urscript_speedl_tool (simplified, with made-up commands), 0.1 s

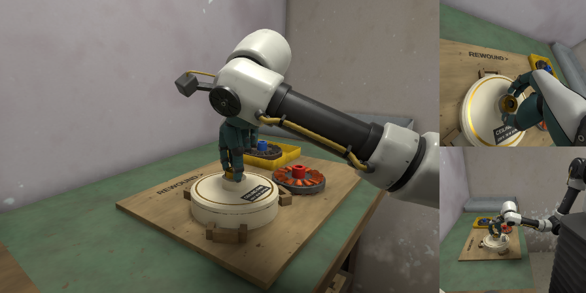R 21 198 510, 0 100 0, -19 0 98, 40, tips 14 19 124, 24 74 125, 6 74 125, -10 40 62, -22 39 56. Base. Camera 295, -1 29 96, 100 3 0

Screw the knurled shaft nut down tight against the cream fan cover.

speedl(in_tool([-0.003, -0.002, -0.003, 0.00, -0.02, -1.96]), a=5)
rq_move(150)
set_thumb([0.000, 0.000, 0.000])
set_index([0.000, 0.000, 0.000])
set_middle([0.000, 0.000, 0.000])
set_ring([0.001, 0.000, 0.012])
set_little([0.007, 0.001, 0.011])
set_base([0.000, 0.000, 0.00])
